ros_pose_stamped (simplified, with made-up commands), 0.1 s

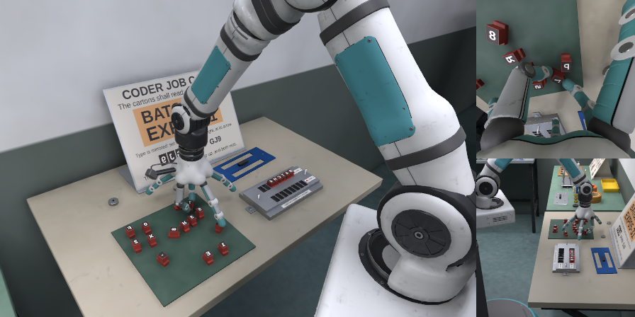R 536 -135 24, 0 1 -100, -5 -100 -1, 91, tips 0 -22 147, 112 -36 129, 12 17 147, -69 95 129, -112 -36 129. Camera 174 427 604, 33 -77 -55, -90 -43 6
pose: {position: {x: 0.5364, y: -0.1352, z: 0.0244}, orientation: {x: -1.000, y: 0.025, z: -0.002, w: 0.003}}
gripper: {position: 0.0906}
thumb: {thumb_x: 0.0000, thumb_y: -0.0219, thumb_z: 0.1467}
index: {index_x: 0.1117, index_y: -0.0362, index_z: 0.1294}
middle: {middle_x: 0.0122, middle_y: 0.0167, middle_z: 0.1471}
ring: {ring_x: -0.0687, ring_y: 0.0952, ring_z: 0.1295}
little: {little_x: -0.1117, little_y: -0.0362, little_z: 0.1294}

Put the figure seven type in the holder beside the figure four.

pose: {position: {x: 0.5364, y: -0.1353, z: 0.0245}, orientation: {x: -1.000, y: 0.025, z: -0.002, w: 0.003}}
gripper: {position: 0.0871}
thumb: {thumb_x: 0.0000, thumb_y: -0.0174, thumb_z: 0.1468}
index: {index_x: 0.1119, index_y: -0.0363, index_z: 0.1292}
middle: {middle_x: 0.0109, middle_y: 0.0153, middle_z: 0.1472}
ring: {ring_x: -0.0688, ring_y: 0.0954, ring_z: 0.1293}
little: {little_x: -0.1120, little_y: -0.0363, little_z: 0.1292}
